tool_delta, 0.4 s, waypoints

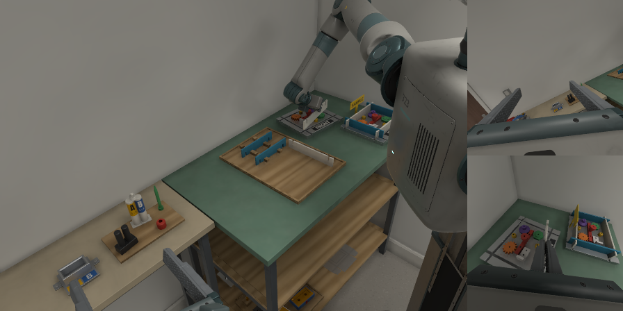R 295 788 1386, 47 64 61, 80 0 -60, 5. L -196 432 321, -62 7 78, 76 30 57, 128. Base. Camera 901, -5 59 81, 100 9 0

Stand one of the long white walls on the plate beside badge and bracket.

R502499543474500522495 L500500500500500500500 B501501500
